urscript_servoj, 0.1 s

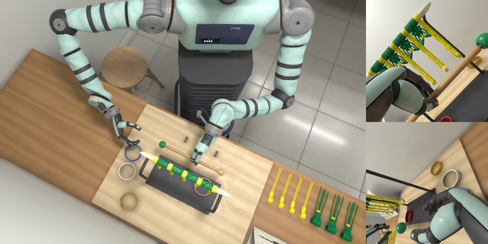R joints 6 92 -42 113 38 31 134, 410 -311 934, 29 95 10, 80 -18 -57, 40, tips 13 13 105, 18 66 105, 4 66 105. L joints 42 13 -50 107 8 -73 69, 499 -88 938, 51 -24 -83, -74 38 -56, 7, tips 14 -30 104, 17 -49 105, 4 -49 105. Torso joints 253. Base. Camera 659 -131 1895, -30 -1 -95, -1 100 0
servoj([0.0993, 1.5999, -0.7405, 1.9713, 0.6676, 0.5374, 2.3421]) # right
rq_move(129) # right
set_thumb([0.013, 0.013, 0.105]) # right
set_index([0.018, 0.066, 0.105]) # right
set_middle([0.004, 0.066, 0.105]) # right
servoj([0.7389, 0.2258, -0.8763, 1.8732, 0.1460, -1.2817, 1.1984]) # left
rq_move(233) # left
set_thumb([0.014, -0.030, 0.104]) # left
set_index([0.017, -0.049, 0.105]) # left
set_middle([0.004, -0.049, 0.105]) # left
set_torso([0.253])
set_base([0.000, 0.000, 0.0000])

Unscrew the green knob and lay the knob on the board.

servoj([0.1050, 1.5985, -0.7431, 1.9744, 0.6701, 0.5277, 2.3485]) # right
rq_move(132) # right
set_thumb([0.013, 0.015, 0.105]) # right
set_index([0.018, 0.064, 0.105]) # right
set_middle([0.004, 0.064, 0.105]) # right
servoj([0.7380, 0.2262, -0.8766, 1.8729, 0.1445, -1.2796, 1.1985]) # left
rq_move(255) # left
set_thumb([0.015, -0.042, 0.100]) # left
set_index([0.017, -0.041, 0.102]) # left
set_middle([0.004, -0.044, 0.102]) # left
set_base([0.000, 0.000, 0.0001])
